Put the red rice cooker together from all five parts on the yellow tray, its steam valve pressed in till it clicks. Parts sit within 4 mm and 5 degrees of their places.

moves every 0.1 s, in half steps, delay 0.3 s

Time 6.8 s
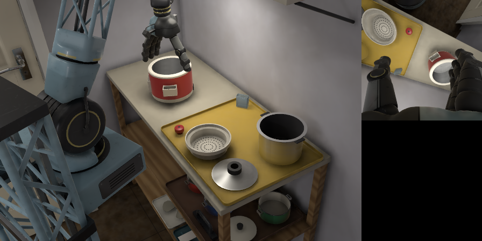C536 R473665576500600500425500566152t500408676i530590678m500590678r470590678e461522489

hold
R512506487501506501500t500503500i500497500m500497500r500497500
R532514467503514503500t500507500i500493500m500493500r500493500
R557524446506522505500t500510500i500490500m500490500r500490500
R570530431507528507500t500510500i500490500m500490500r500490500
R577532424509532508500t500509499i500490499m500490499r500490499
R578532422509534508500t500508499i500490499m500490499r500490499
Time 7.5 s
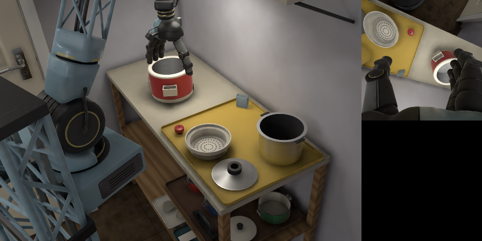C536 R478667572499600502430498571149t500413677i530585679m500585679r470585679e462521487

R579534421509534505500t500506500i500489500m500489500r500489500
R579534421509534505500t500506500i500489500m500489500r500489500
R578530422510532504500t500507500i500489500m500489500r500489500
R579528421510532504500t500508499i500489500m500489500r500489500
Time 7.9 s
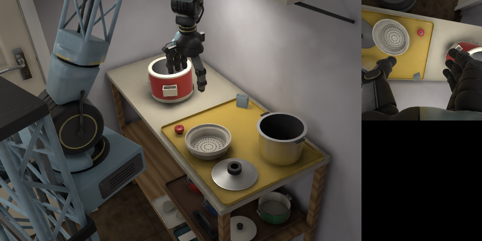C536 R494674556494599509449489585124t500424676i530571678m500571678r470571678e469521478

R578526422510534504500t500509499i500489500m500489500r500489500
R578526422511534502500t500509499i500489500m500488500r500488500
R578526419510534501500t500509500i500488500m500488500r500488500
R578524419510534501500t500510500i500488500m500488500r500488500
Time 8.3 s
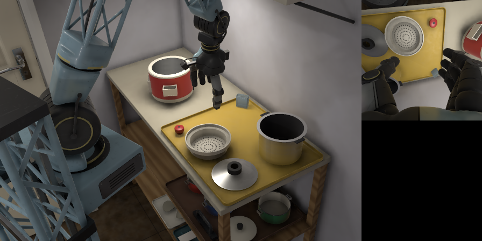C536 R511681540494598518471481594103t500431676i530558678m500558678r470558678e477522469

R579520421511534499500t500511500i500488500m500489500r500489500
R578518419511532499500t500511500i500488500m500489500r500489500
R578516419511532499500t500510500i500488500m500488500r500488500
R579512421510534498500t500511500i500495500m500495500r500495500
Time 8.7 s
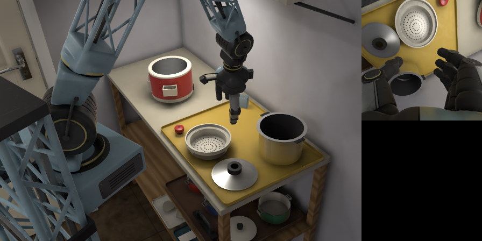C536 R528686523498596527496473596079t500441676i530544678m500544678r470544678e486524456

R571508427508532497500t500511500i500495500m500495500r500495500
R559504440508526497500t500512500
R538502461505516497500t500512500
R516502482t500504500i500497500m500497500r500497500
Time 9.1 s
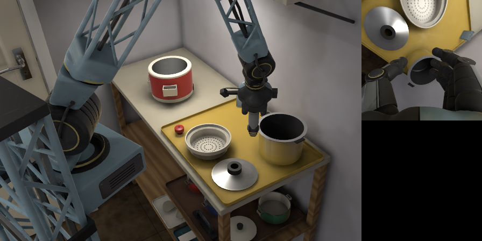C536 R545689506506594533519466592056t500453676i530533678m500533678r470533678e494528440

Rt500514496i500492498m500491498r500491498
Rt500502500i500501500m500499500r500499500
R500500500500500500500t500504500i500499500m500499500r500499500
Rt500498502i500504501m500504501r500504501
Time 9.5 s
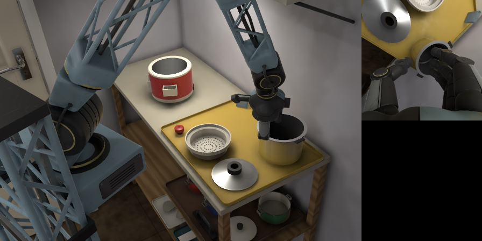C536 R552690499511593536528463588043t500464676i530530678m500530678r470530678e496530432

Rt500499501
hold
hold
R510506501m500501500r500501500
R527518500
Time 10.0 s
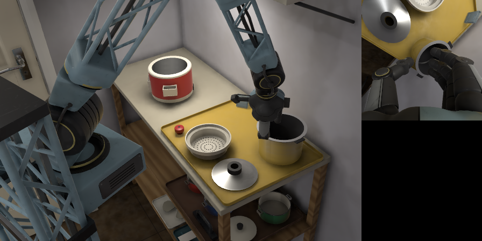C536 R552690499511593536528463588039t500467676i530530678m500529678r470529678e496530432

R542532498500498500500
R549542496
R541548496500498500500
R524552500
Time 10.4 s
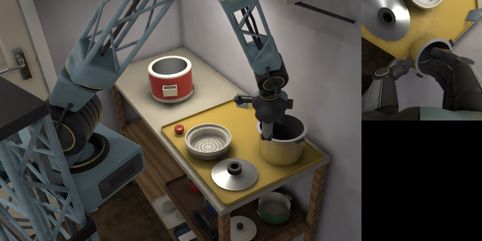C536 R555692500511593536527463589040t500467676i530530678m500530678r470530678e498532432

R511546499
R503536500
R500522500
hold
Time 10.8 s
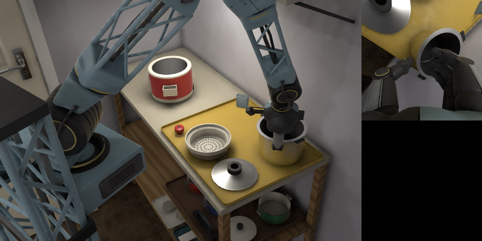C536 R563703499510593536526463589040t500467676i530530678m500530678r470530678e509541432

hold
hold
hold
Rt500504500i500496500m500496500r500496500
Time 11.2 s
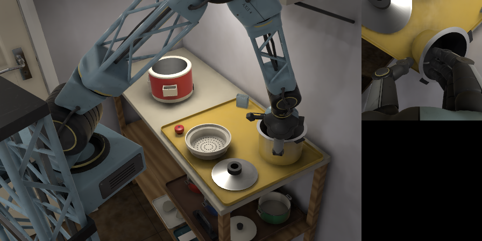C536 R563707499510593536526463589040t500467676i530530678m500530678r470530678e512545432

Rt500505500i500495500m500495500r500495500
Rt500505500i500495500m500495500r500495500
Rt500505500i500495500m500495500r500495500
Rt500505500i500495500m500495500r500495500
Rt500505500i500495500m500495500r500495500
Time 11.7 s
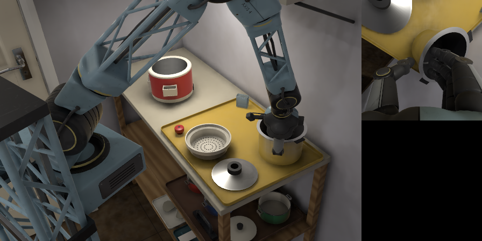C536 R563707499510593536526463589033t500471676i530527678m500527678r470527678e512545432

Rt500505500i500495500m500495500r500495500
Rt500505500i500495500m500495500r500495500
Rt500505500i500495500m500495500r500495500
Rt500505500i500495500m500495500r500495500
Rt500505500i500495500m500495500r500495500
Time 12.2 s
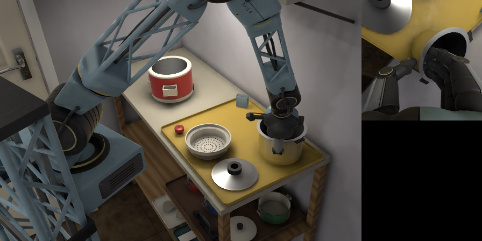C536 R563707499510593536526463589021t500477676i530520678m500521678r470521678e512545432

Rt500505500i500501500m500495500r500501500
Rt500499500i500502500m500495500r500502500
Rt500499500m500495500
Rm500495500
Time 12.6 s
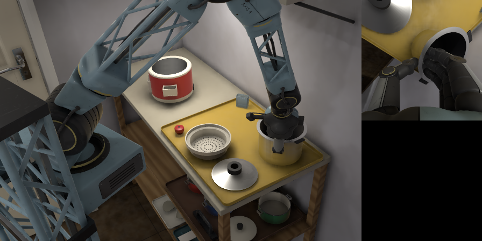C536 R563706499510593536526463589010t500482676i530515678m500515678r470516678e512545432

Rt500508497i500495498m500497498r500495498
Rt500521491i500489496m500492496r500488496
Rt500531484i500483493m500487493r500483493
R499490501t500530483i500483493m500486493r500483493
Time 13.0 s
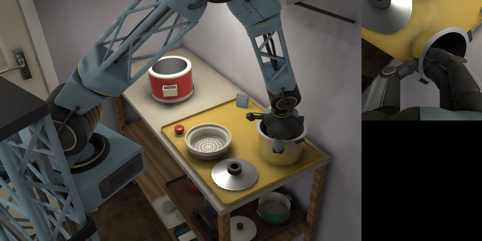C536 R563707499510593536526463589003t500482676i530517678m500508678r470517678e512545432

R497474503i500482493m500486493r500483493
R492454509r500482493
R488436516500502500500
R485432519t500528484i500481492
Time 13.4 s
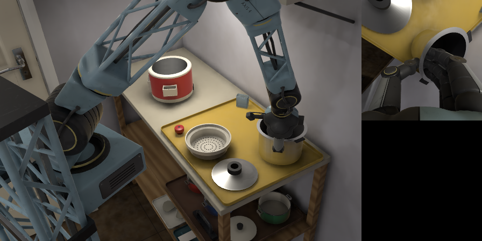C536 R563705499510593536526463589000t500487674i530515678m500507677r470515678e512544432

R483440519501502499500
R488462513
R495484506
hold
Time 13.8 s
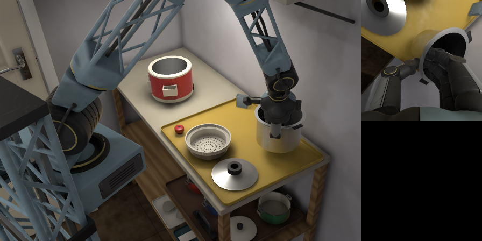C536 R560693502511593535527463589000t500487674i530515678m500507677r470515678e503536435

hold
R497494503
R483476522501504501500
R464456546501506501500
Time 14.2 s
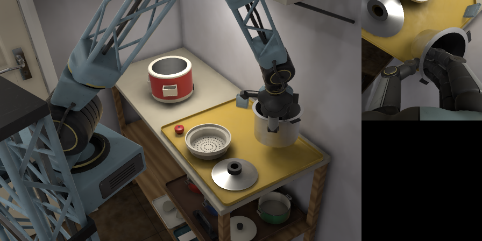C536 R559690504511593535528463589000t500487674i530515678m500507677r470515678e499532436

R447444565501508499500
R438444576501508499500
R435450579501510499500
R432458582501510501500
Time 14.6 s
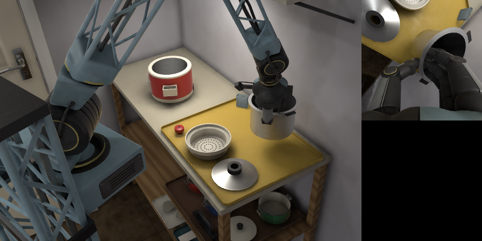C536 R554684510512593535530463588000t500487674i530515678m500507677r470515678e495529439

R431462586501510501500e442474553
R431468586501510499500e449480545
R431474586501510499500e454484542
R431478583503510500500e457490542
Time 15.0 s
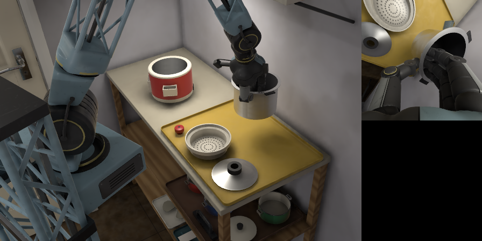C536 R540674527515593535537462585000t500487674i530515678m500507677r470515678e480520451

R435482581503510500500e461492543
R438484576503508500500e465496542
R440486573501508499500e468498541
R440490573501508499500e470500543
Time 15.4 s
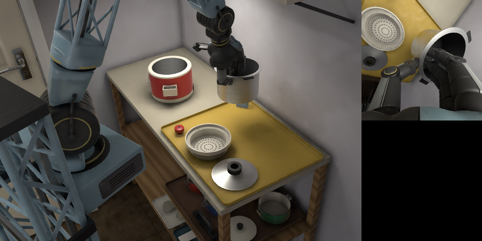C536 R525669545518592534543462582000t500487674i530515678m500507677r470515678e469517462

R438492576501510499500e470502546
R435494579503510500500e471506547
R432494582503510500500e473508548
R431496586501510499500e479512551
